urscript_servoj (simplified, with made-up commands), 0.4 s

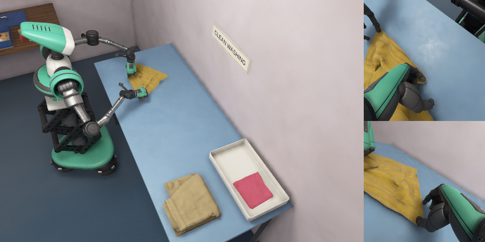R joints 15 49 -18 119 34 -47 32, 536 -192 823, 27 26 -93, 94 15 31, 20, tips 15 22 124, 15 71 125, 6 43 74, -10 40 66, -22 39 59. L joints 90 22 -87 75 90 -90 -46, 512 88 835, -3 56 -82, 21 81 55, 32, tips 15 -14 124, 15 -79 126, 6 -43 75, -10 -40 66, -21 -39 60. Torso joints 206. Base. Camera 129 -1630 2320, 29 56 -77, 90 -43 2
right: servoj([0.2654, 0.8482, -0.3170, 2.0762, 0.5936, -0.8123, 0.5540])
right: rq_move(202)
right: set_thumb([0.015, 0.022, 0.124])
right: set_index([0.015, 0.071, 0.125])
right: set_middle([0.006, 0.043, 0.074])
right: set_ring([-0.010, 0.040, 0.066])
right: set_little([-0.022, 0.039, 0.059])
left: servoj([1.5661, 0.3891, -1.5184, 1.3170, 1.5624, -1.5790, -0.7971])
left: rq_move(170)
left: set_thumb([0.015, -0.014, 0.124])
left: set_index([0.015, -0.079, 0.126])
left: set_middle([0.006, -0.043, 0.075])
left: set_ring([-0.010, -0.040, 0.066])
left: set_little([-0.021, -0.039, 0.060])
set_torso([0.206])
set_base([0.000, 0.000, 0.0000])

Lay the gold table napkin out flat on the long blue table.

right: servoj([0.2643, 0.8469, -0.3177, 2.0739, 0.5919, -0.8084, 0.5528])
right: rq_move(196)
right: set_thumb([0.014, 0.020, 0.125])
right: set_index([0.015, 0.071, 0.126])
right: set_middle([0.006, 0.043, 0.073])
left: servoj([1.5696, 0.3552, -1.5141, 1.2457, 1.5610, -1.5841, -0.8348])
left: set_little([-0.021, -0.038, 0.060])
set_base([0.000, 0.000, -0.0001])
